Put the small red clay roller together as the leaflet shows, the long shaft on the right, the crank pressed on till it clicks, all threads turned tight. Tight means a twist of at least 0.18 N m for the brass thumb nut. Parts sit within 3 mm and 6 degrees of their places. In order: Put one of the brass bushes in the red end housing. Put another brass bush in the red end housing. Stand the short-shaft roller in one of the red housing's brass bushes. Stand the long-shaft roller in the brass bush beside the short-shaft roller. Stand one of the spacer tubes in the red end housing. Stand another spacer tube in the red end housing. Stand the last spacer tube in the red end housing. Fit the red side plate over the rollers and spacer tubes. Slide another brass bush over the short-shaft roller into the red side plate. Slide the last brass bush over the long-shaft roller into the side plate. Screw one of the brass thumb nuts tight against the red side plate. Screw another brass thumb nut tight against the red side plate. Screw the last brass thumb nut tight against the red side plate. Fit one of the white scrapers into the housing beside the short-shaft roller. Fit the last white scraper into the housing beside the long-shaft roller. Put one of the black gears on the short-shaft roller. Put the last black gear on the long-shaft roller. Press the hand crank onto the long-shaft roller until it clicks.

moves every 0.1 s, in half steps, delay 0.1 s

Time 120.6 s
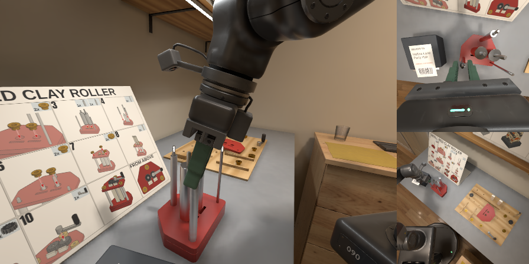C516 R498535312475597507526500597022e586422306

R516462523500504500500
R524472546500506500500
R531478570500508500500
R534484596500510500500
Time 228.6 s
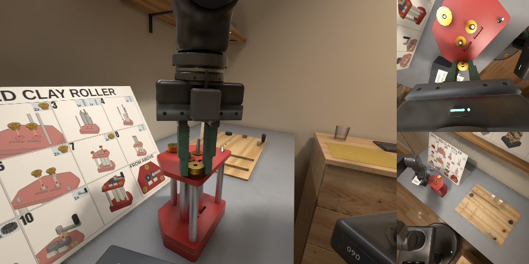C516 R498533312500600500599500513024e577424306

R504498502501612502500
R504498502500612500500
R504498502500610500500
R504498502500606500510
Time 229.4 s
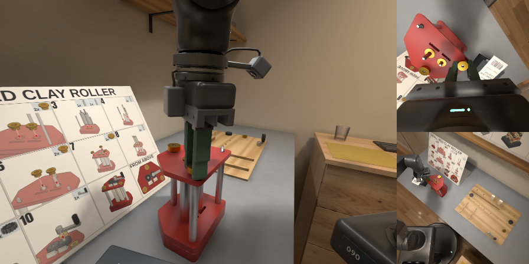C516 R498533312500600500535500406031e577424306

R502498499
hold
hold
hold
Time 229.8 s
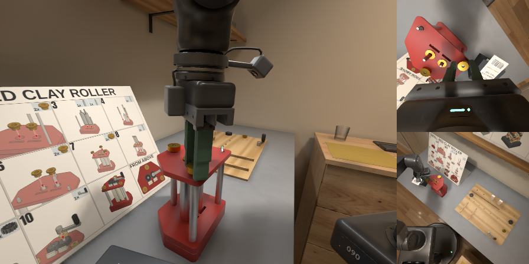C516 R499533312500600500534500406032e577424306

R503498501500450500500
R503498501500400500500
R502498499501380502500
R500500500501380502500
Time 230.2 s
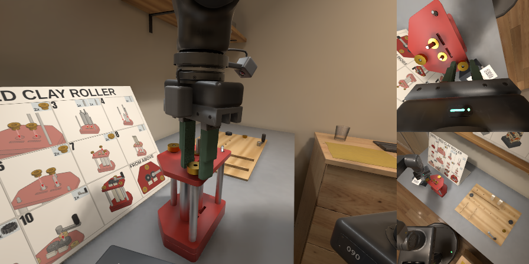C516 R499533312500600500573500432032e577424307

R503500501500380500500
R503500501502380499500
R502498499502380499500
R502498499500380500500
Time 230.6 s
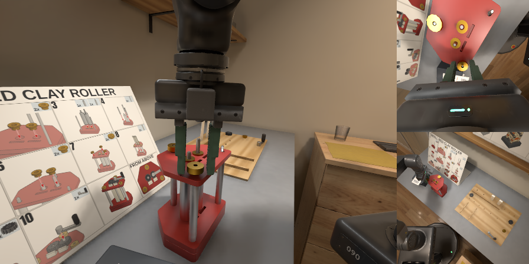C516 R499533312500600500599500515032e577424306

R501498502500380500500
R501498502500380500500
R502500499500378500500
R502500499500378500500
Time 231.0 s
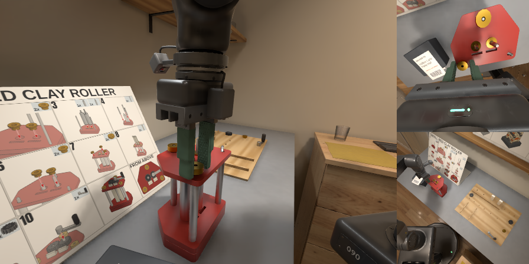C516 R499533312500600500551500586032e577424306

R502498499500380500500
R503498501501380502500
R503498501501380502500
R503498501502380499500
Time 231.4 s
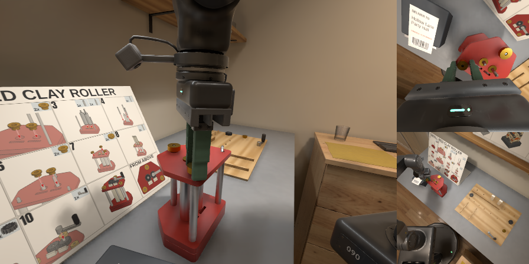C516 R499533312499600500464500593032e577424306

R502500499502380499500
R502500499500380500500
R502498499500380500500
R501498502501380502500
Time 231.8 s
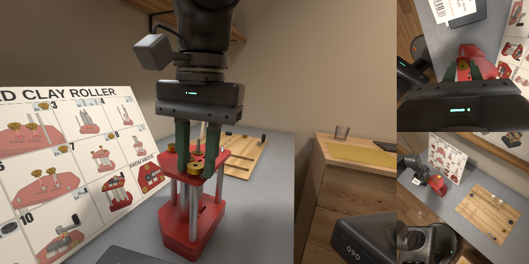C516 R499533312500600500405500530032e577424306

R500500500501378502500
R503498501500378500500
R502498499500380500500
R503498501500386500468
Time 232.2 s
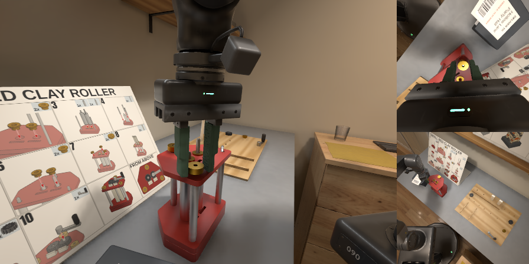C516 R499533312500600500417500444032e577424306

R502500499501416502500
R502500499501450502500
R503498501500478500500
hold
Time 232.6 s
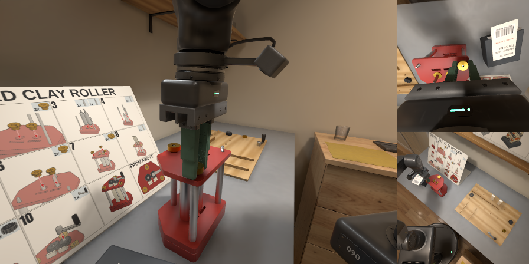C516 R498533312499600500458500409025e577424306

hold
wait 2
R503498501500550500500
R503498501500600500500
R503498501500618500500
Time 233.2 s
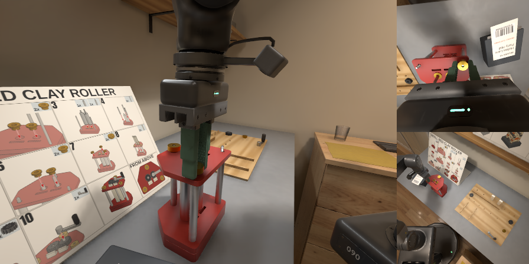C516 R498533312499600500446499416025e577424306

R503498501500620500500
R503498501500620500500
R503498501498620501500
R503498501498620501500
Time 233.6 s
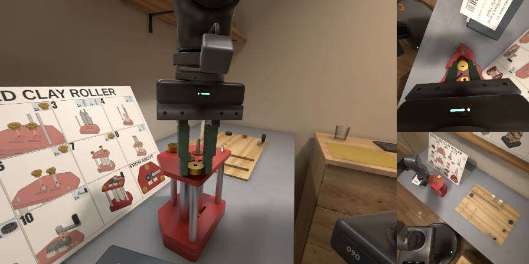C516 R498533312499600500401499489025e577424306

R503498501500622500500
R503498501500622500500
R503498501500620500500
R503498501498620501500
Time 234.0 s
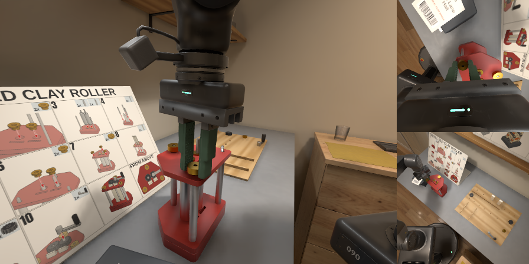C516 R498533312499600500429499571025e577424306

R503498501498620501500
R503498501498620501500
R503498501500620500500
R503498501497620499500
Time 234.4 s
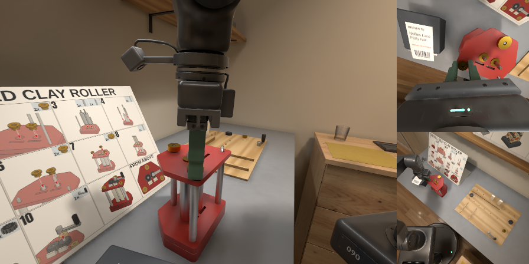C516 R498533312499600501511500599025e577424306

R503498501498622501500
R503498501498622501500
R503498501500620500500
R503498501500620500500
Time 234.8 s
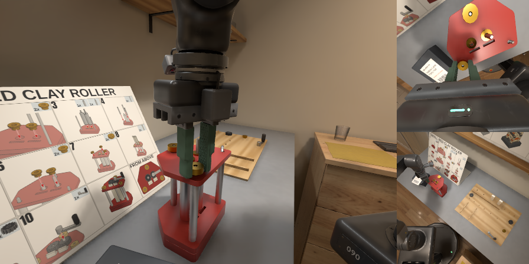C516 R498533312500600500584500554025e577424306

R503498501498620501500
R503498501498620501500
R504498502500620500500
R504498502500620500500
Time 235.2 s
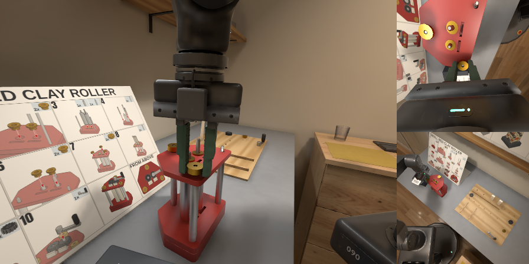C516 R498533312500600500595500468025e577424306

R504498502500616500510
R503498501500586500507
R503498501500550500500
R503498501500522500500
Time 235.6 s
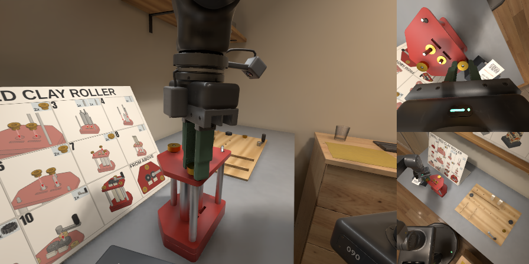C516 R498533312499600500544500410035e577424306

hold
hold
hold
hold
R502500499500450500500
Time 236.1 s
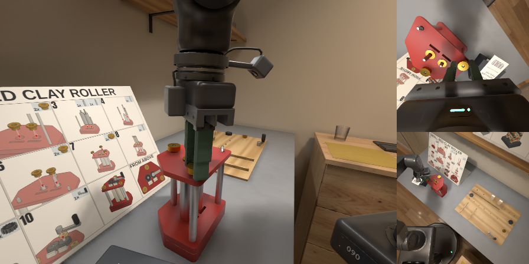C516 R499533312500600500535500406032e577424306

R502500499500400500500
R502498499500380500500
R503498501500380500500
R501498502500380500500
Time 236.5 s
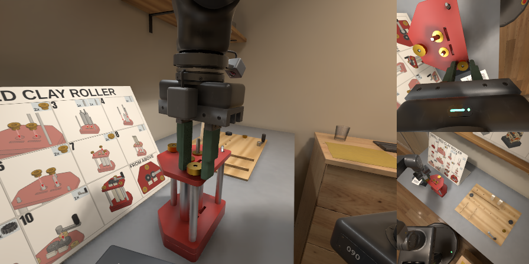C516 R499533312500600500587500450032e577424306

R501500502500380500500
R502500499500380500500
R502498499501380502500
R502498499501380502500
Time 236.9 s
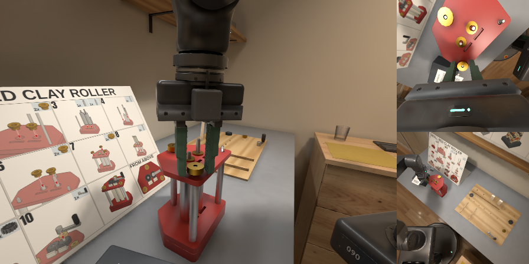C516 R499533312500600500593500536032e577424306

R503498501502380499500
R503500501502378499500
R502500499500378500500
R502498499500380500500
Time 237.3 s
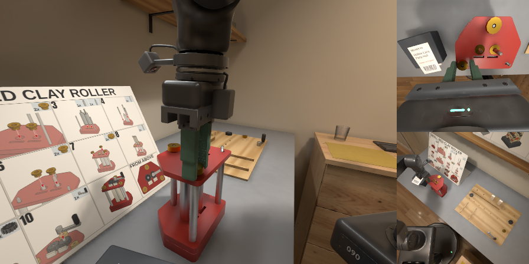C516 R499533312500600500529500596032e577424306

R501498502500380500500
R501498502500380500500
R503500501500380500500
R502500499501380502500
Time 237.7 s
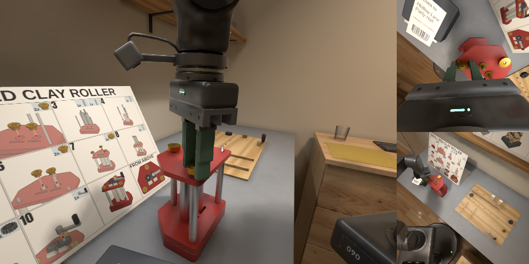C516 R498533312500600500444500583032e577424306

R502498499501380502500
R502498499503380501500
R503498501502380499500
R503500501500378500500
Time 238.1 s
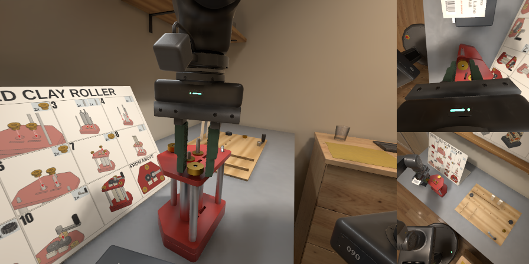C516 R499533312499600500400499508032e577424306

R502498499500378500500
R502498499501380502500
R502498499501386502468
R503500501500416500500
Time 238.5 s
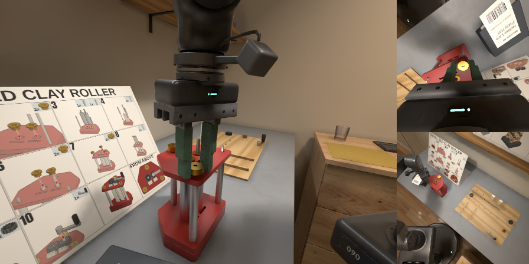C516 R499533312499600500431499428032e577424306

R501500502500450500500
R501500502500478500500
hold
hold
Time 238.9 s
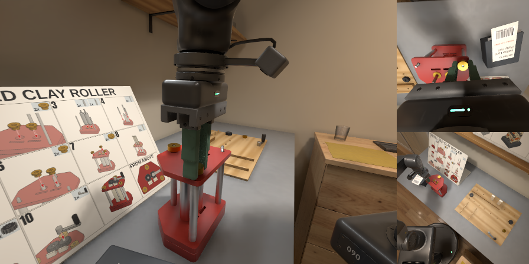C516 R499533312499600500459499409024e577424306

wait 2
R501500502500546500500
R501500502500592500500
R501500502500612500500
R501500502500612500500
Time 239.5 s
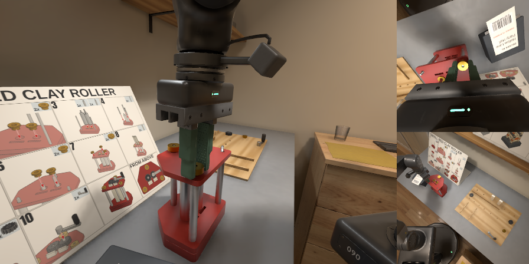C516 R499533312499600500432500427024e577424306

R502500503500612500500
R502500503500614500500
R504500502500614500500
R504500502500614500500
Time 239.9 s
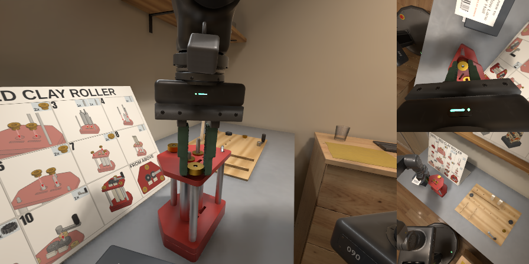C516 R498533312500600500400500500024e577424306

R504500502500614500500
R504500502498614501500
R504500502500612500500
R504500502500612500500
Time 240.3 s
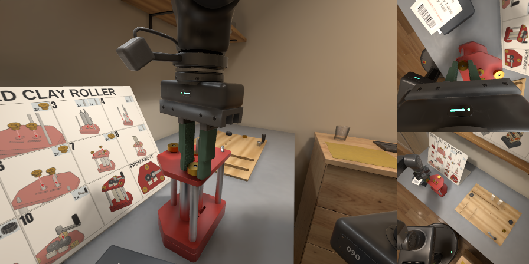C516 R498533312499600500433500574024e577424306

R503500501500614500500
R501498502500612500500
R501498502500612500500
R501498502498612501500
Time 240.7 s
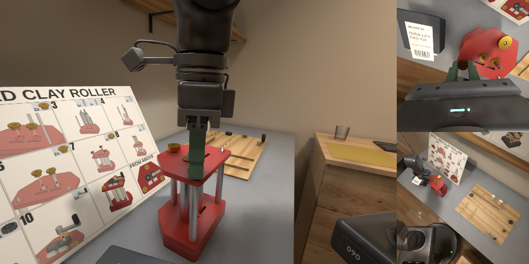C516 R499533312500600500510500600023e577424306

R501498502498612501500
R501498502498612501500
R501498502500612500500
R502498503500610500500
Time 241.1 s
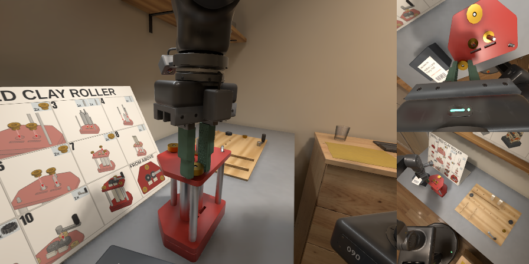C516 R499533312500600500580500560023e577424306

R502498503498610501500
R502498503498612501500
R504498502500612500500
R504498502500612500500
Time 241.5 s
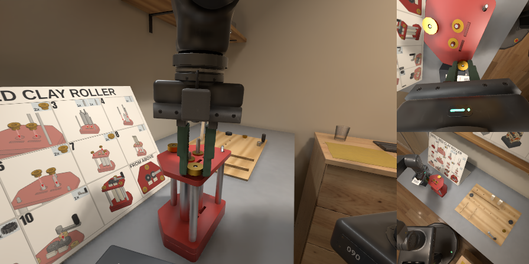C516 R498533312500600499598500482023e577424306

R504498502500612500500
R504498502500606500510
R504498502500578500509
R504498502500548500500
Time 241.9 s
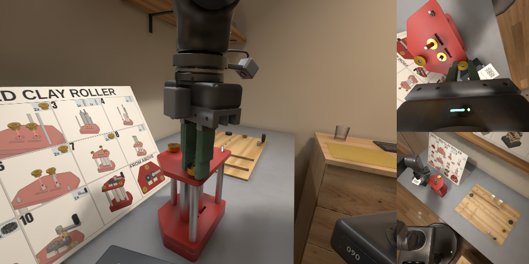C516 R498533312499600500554500416023e577424306

R504498502500522500500
hold
R502500499
hold
